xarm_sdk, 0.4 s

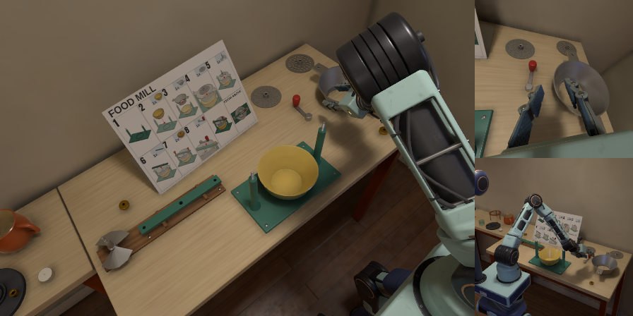R 562 -315 120, 70 -30 -64, 5 -89 46, 50. Base. Camera 164 343 850, 48 -31 -82, -64 -76 -8
arm.set_servo_cartesian([562.4, -314.6, 119.9, 144.3, -37.6, 26.6])
arm.set_gripper_position(307)
base.move(0.0, 0.0, 0.0)

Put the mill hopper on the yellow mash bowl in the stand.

arm.set_servo_cartesian([564.0, -315.8, 115.5, 144.3, -37.6, 26.6])
base.move(0.1, -0.2, 0.0)
